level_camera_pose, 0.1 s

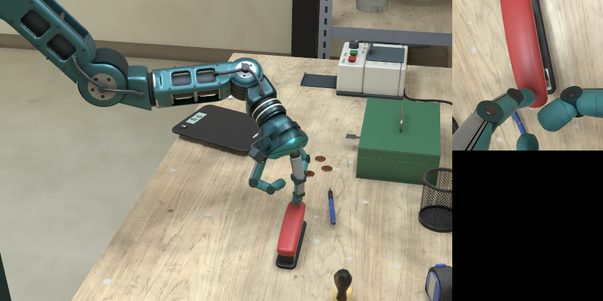R 111 732 1105, 24 94 -24, -47 33 82, 10, tips 0 -1 153, 17 10 112, -17 10 112. Camera 809, -1 49 87, 100 3 0
R528683526524594476453533582010t500500500i500500500m500500500

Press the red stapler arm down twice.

R528688527524594476453533582010t500501499i500500501m500500501
